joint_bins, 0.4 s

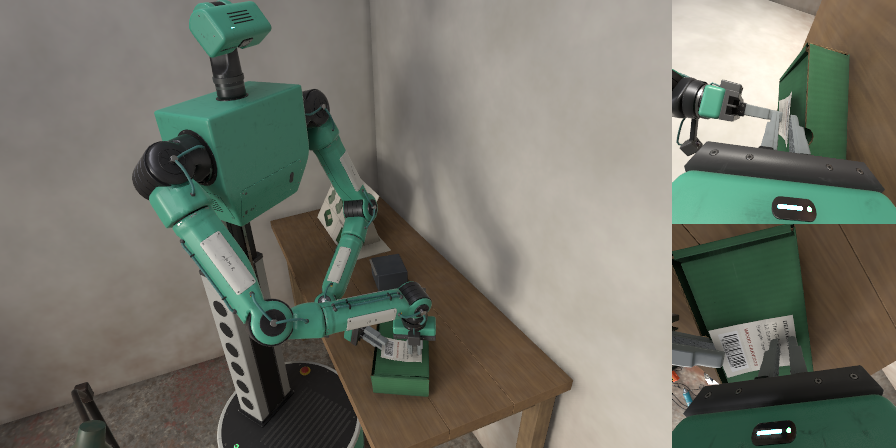R joints 36 3 -68 67 42 -76 -60, 514 74 81, -5 14 -99, 90 43 1, 14. L joints 13 21 -86 84 -68 -73 23, 428 44 86, 98 -5 -22, -21 1 -98, 14. Torso joints 877. Base. Camera 910 -731 1016, -54 68 -50, 81 57 -9

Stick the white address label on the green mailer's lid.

128 128 128 128 128 128 128 32 118 136 123 144 121 117 124 33 128 128 128 128
